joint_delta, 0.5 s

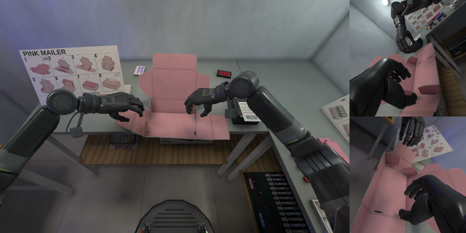R joints 45 35 -41 104 71 -72 -27, 473 -89 905, 11 8 -99, 31 94 11, 36, tips 15 21 125, 21 72 126, 4 72 126, -13 73 122, -27 75 109. L joints 28 50 -24 114 89 -59 -44, 436 160 929, 24 -29 -93, -25 90 -35, 44, tips 15 -19 124, 21 -76 126, 4 -80 125, -12 -78 121, -27 -84 109. Torso joints 294. Base. Head 0 50. Camera 88 1 1378, 61 0 -79, 0 -100 0

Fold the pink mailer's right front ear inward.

R138654728737377738842499t500499500i500500500m500500499r500500500l500500500 L772305277305376266473494t500498500i500504500m500506500r500506500l500508500 E499500
